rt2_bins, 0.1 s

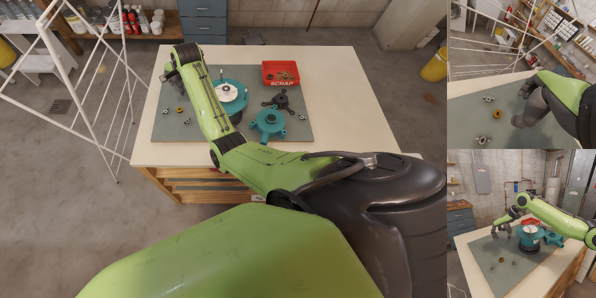R 671 -81 156, 3 1 -100, 98 19 3, 49, tips 15 15 125, 24 78 126, 7 78 125, -10 41 66. Base. Head -24 63. Camera 108 -25 694, 41 -18 -89, -40 -92 0

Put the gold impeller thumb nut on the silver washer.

0 130 132 112 128 129 129 125 128 128 128 128 128 128 128 128 128 128 128 128 128 128 128 128 128
